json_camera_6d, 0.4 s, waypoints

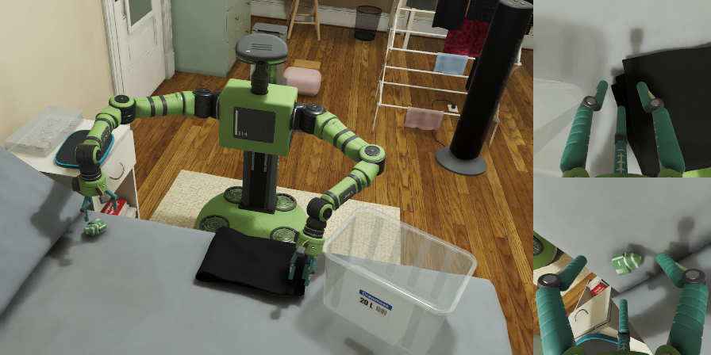R -574 113 1662, -6 81 58, -35 53 -77, 102. L 108 318 1546, -24 95 17, -97 -22 -13, 50. Camera 1222, 6 -81 -58
{"right": {"position": [-0.574, 0.113, 1.662], "rotation": [0.933, 0.252, -0.255, -0.354, 0.529, -0.771], "gripper": 0.102}, "left": {"position": [0.108, 0.318, 1.546], "rotation": [0.086, 0.199, -0.976, -0.966, -0.222, -0.130], "gripper": 0.050}}

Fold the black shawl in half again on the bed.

{"right": {"position": [-0.574, 0.113, 1.662], "rotation": [0.933, 0.252, -0.255, -0.354, 0.529, -0.771], "gripper": 0.102}, "left": {"position": [0.092, 0.325, 1.528], "rotation": [0.524, 0.329, -0.786, -0.829, -0.017, -0.559], "gripper": 0.050}}
